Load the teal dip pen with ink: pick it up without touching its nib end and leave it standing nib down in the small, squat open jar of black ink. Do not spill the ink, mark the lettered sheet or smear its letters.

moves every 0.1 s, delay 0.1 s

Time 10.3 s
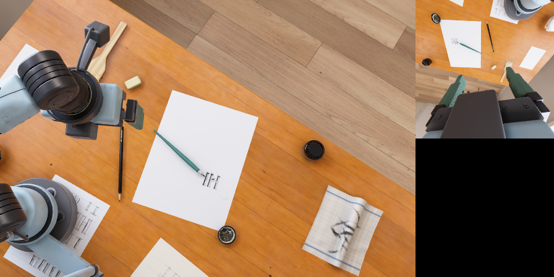C579 R462660290504600507401503510094

hold
R500502500498497500500
R501505499495492501500
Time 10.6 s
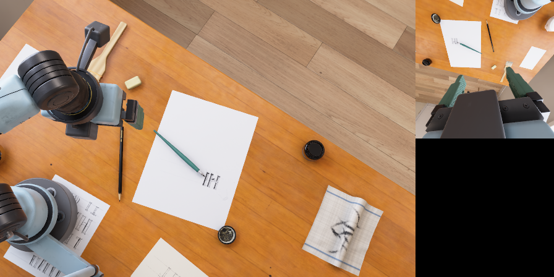C579 R462660290504600507401503510094

R503510499490481502500
R505515499485470503500
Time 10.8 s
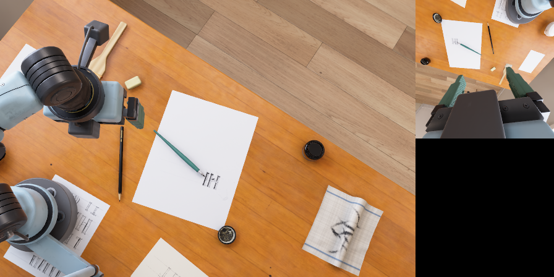C579 R463662290502600502400502499094

R507520500481460505500
R508522501479454508500
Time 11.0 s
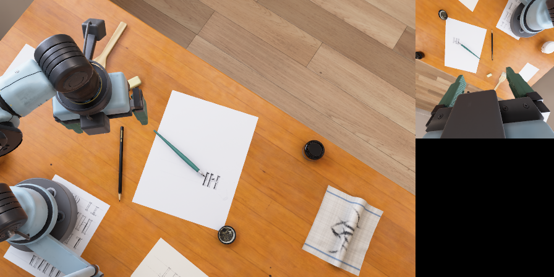C579 R464666290500599490404498473094

R509524502479451510500
R508526502480450512500
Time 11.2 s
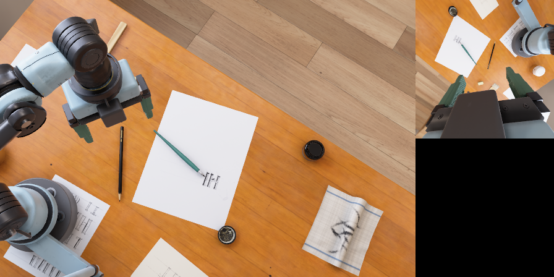C579 R466670290500597475418486445094

R508528502482449513500
R508528503484450515491
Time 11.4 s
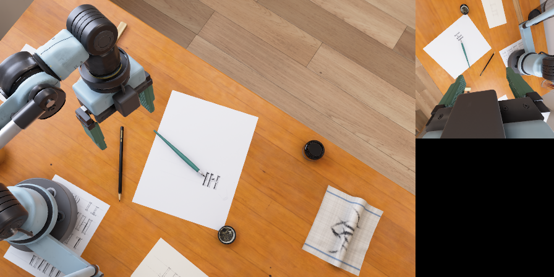C579 R467676291502593463442471424094

R508528504485450517500
R508528504485449518481
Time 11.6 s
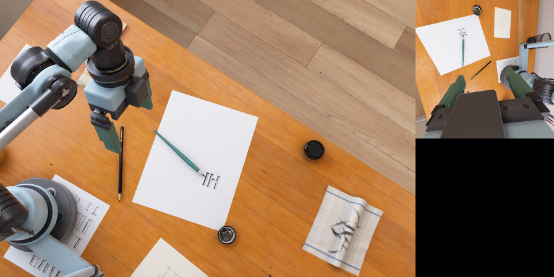C579 R469681291505589455473458413094

R508528504485450518500
R508528504484450518481
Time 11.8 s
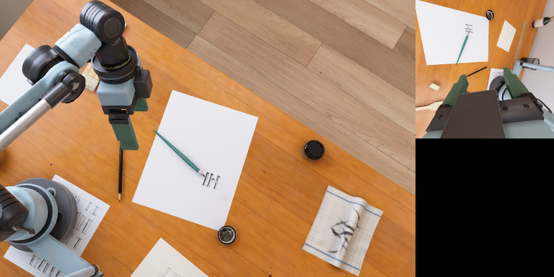C579 R470686292511585449508448415075

R508529504484450519500
R508529504483451521489
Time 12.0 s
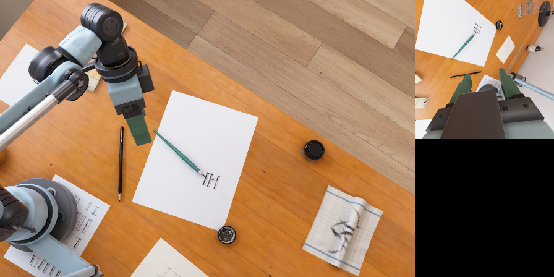C579 R471691293517582446533443425064

R508528504483452521500
R507528504482452521490
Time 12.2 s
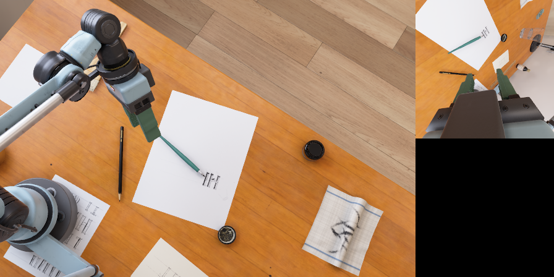C579 R473698293525578443568444454053

R507529504481452521500
R507529504480452522493
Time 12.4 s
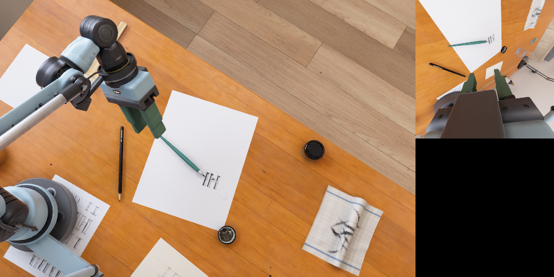C579 R475703294533575443586451485043

R508529503479453522500
R508529502479454521500
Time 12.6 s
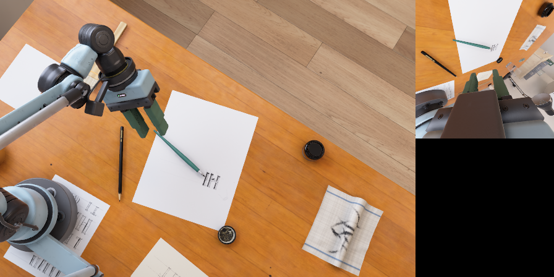C579 R476709295540573444591464519036

R508527500480458519500
R507524498482463517500
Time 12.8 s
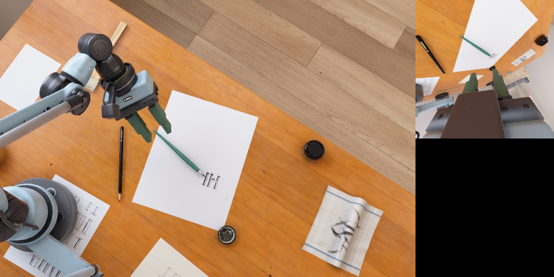C579 R477713295545571446587476542036

R506518498485472512500
R504511498490481508500
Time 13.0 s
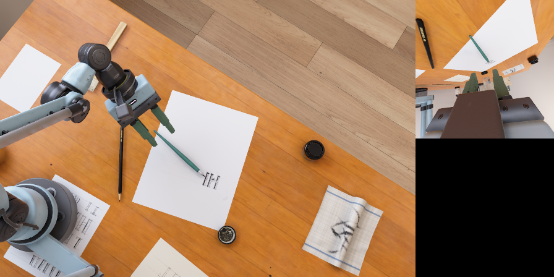C579 R479718294551570450574494567036

R502506499495490504500
R500502499498496502500
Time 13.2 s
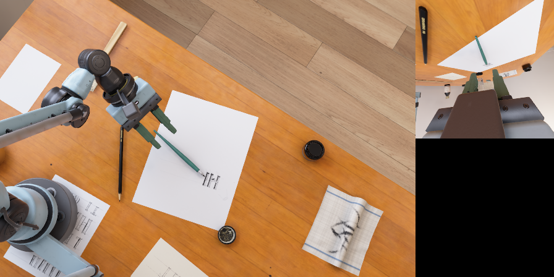C579 R480720294553569451568499573036

hold
hold
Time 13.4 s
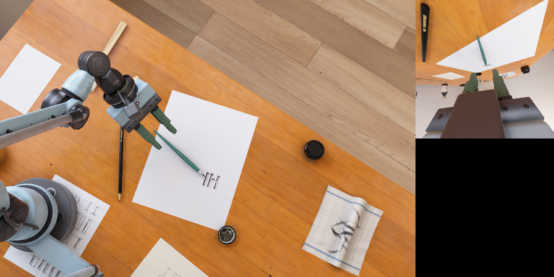C579 R479720294553569451568500574036

hold
R502504499500500500491
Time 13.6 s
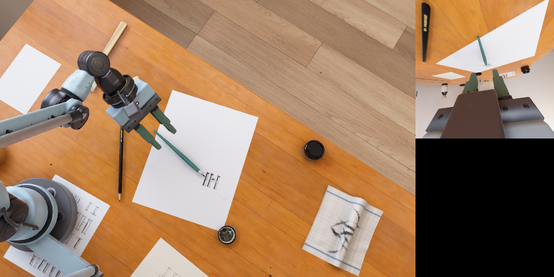C579 R479720294553569451568500573036

R505509497
R508515495
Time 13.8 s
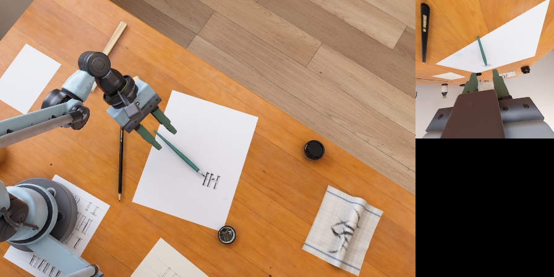C579 R480721294553569451568500574036

R510519493
R510521492
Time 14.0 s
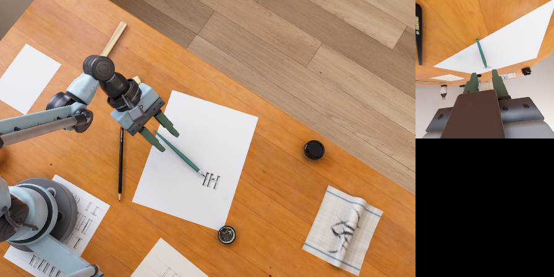C579 R481724292553569451568500574027

R509521493
R506519495
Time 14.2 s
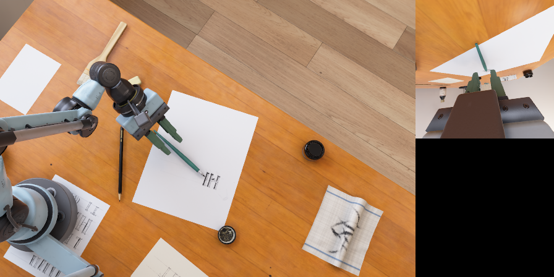C579 R484729290553569451568500573027

R504516497
R502511498
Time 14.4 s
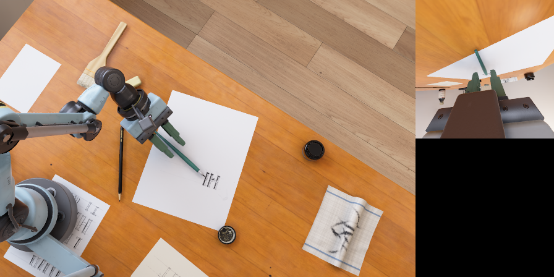C579 R485732290553569451568500574027

R501507499
R500504499
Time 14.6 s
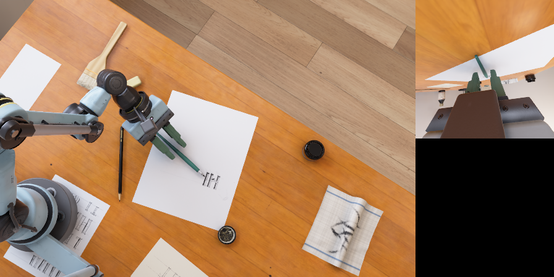C579 R485734290553569451568500574027

hold
R500500500
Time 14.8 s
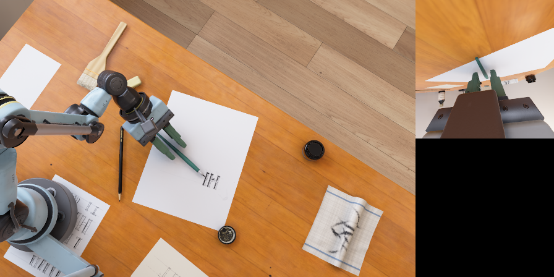C579 R485734289553569451568500574027

R500500501500500500473
hold
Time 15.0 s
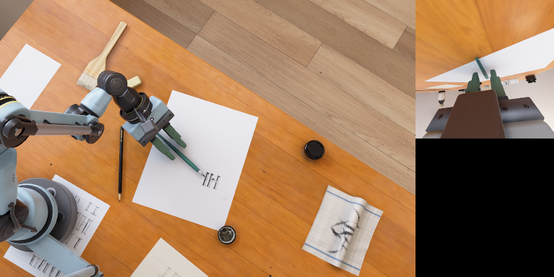C579 R485734289553569451568500574027

R500500500
hold
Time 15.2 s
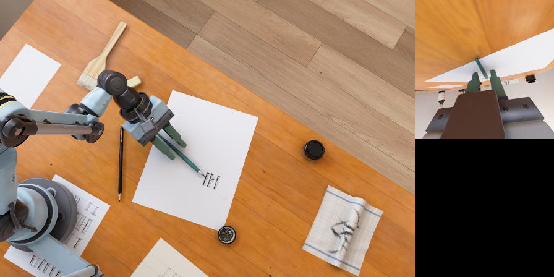C579 R485734290553569451568500574026

hold
hold
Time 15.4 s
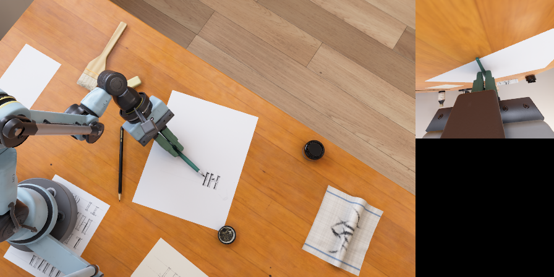C579 R485734289553569451568500574007

hold
hold
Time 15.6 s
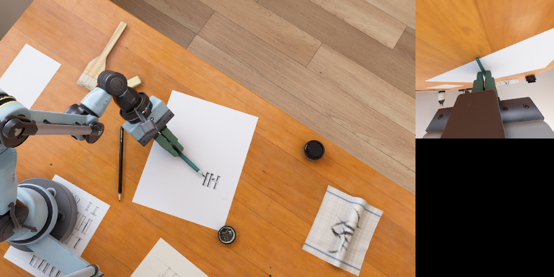C579 R485734289553569451568500574007

R502493501502502498500
R505485503506504494500
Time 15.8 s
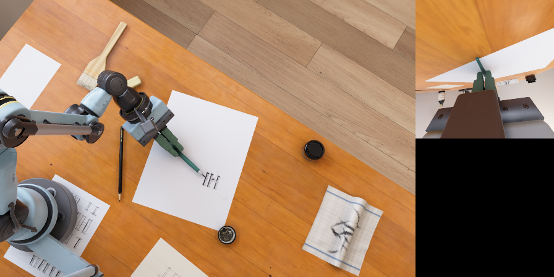C579 R485734289553569451568500573007

R512471506512507488500
R519461508517509482500
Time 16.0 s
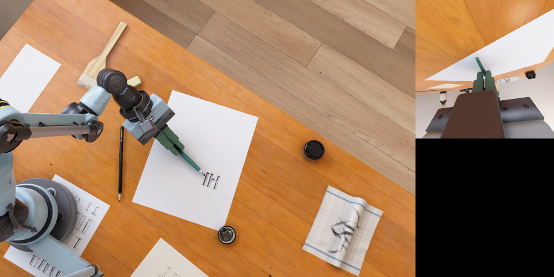C579 R487729291556569454571490570007

R528458510523508479500
R534461511527506477500
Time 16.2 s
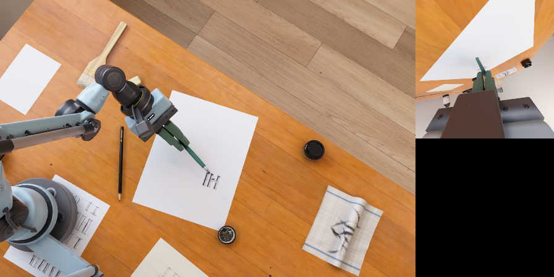C579 R492721292562567459572470562007

R540468512531503478500
R543474513533502481500
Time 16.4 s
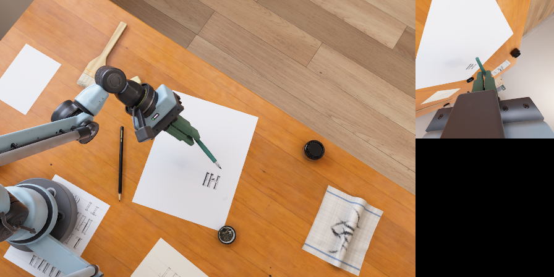C579 R499714295571564471568448552007

R544480513535503486500
R545483512537505490500
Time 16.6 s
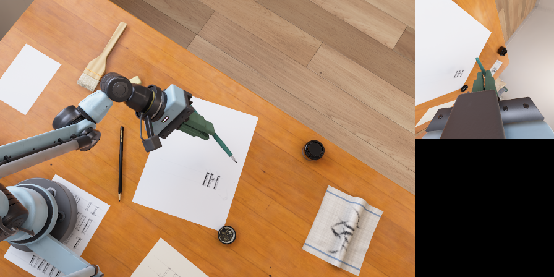C579 R508710297577562484563432537007

R547485511538506494500
R548486510538506497500
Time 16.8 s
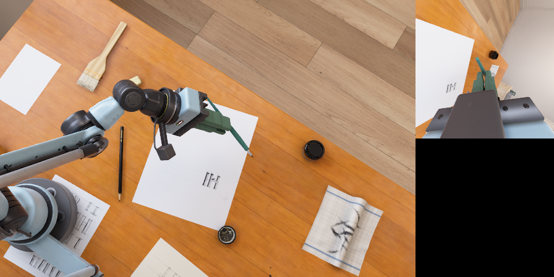C579 R517707299579561496560422516007

R547487507538507499500
R546487504537508501500
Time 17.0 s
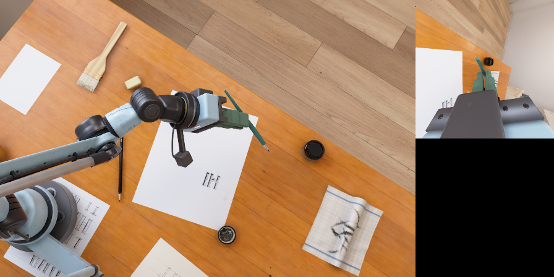C579 R523705300580560505560420499007

R544490501536510502500
R541494498535510503500
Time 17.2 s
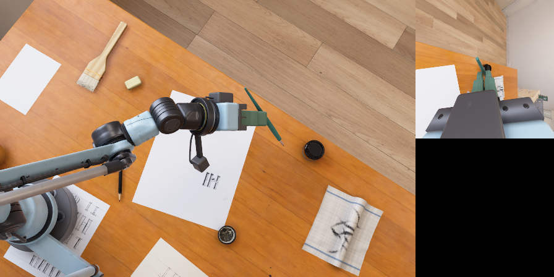C579 R532702301580558515560424476007

R536499495530510503500
R530502494524508503500
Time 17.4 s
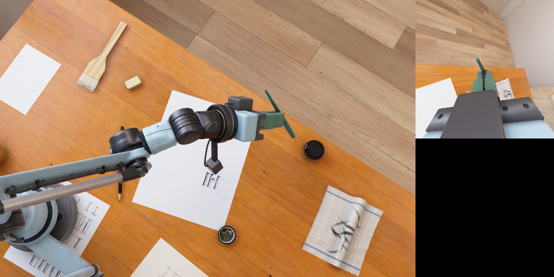C579 R540702300580556522559433455007

R521503495517506502500
R512503496511504501500
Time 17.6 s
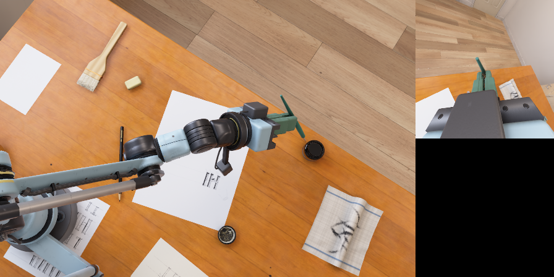C579 R546702299580553527557443441007

R505502497
R502501499
